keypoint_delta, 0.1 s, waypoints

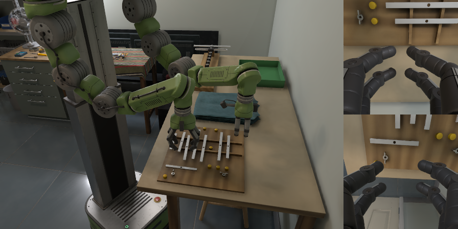R 17 663 806, 0 100 0, 99 0 -14, 47, tips 18 -31 147, 18 32 147, -18 31 146, -18 -31 147. L 255 662 875, 0 100 0, 24 -1 97, 14, tips 18 15 147, 18 -15 146, -18 -14 146, -18 14 146. Base. Camera 827, -2 54 84, 100 4 0

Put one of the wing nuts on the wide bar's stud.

R501500501495500500505500501i500500500m500501500r500500500 L501500501501501505499501496i500500500m500500500r500500500 B500465473
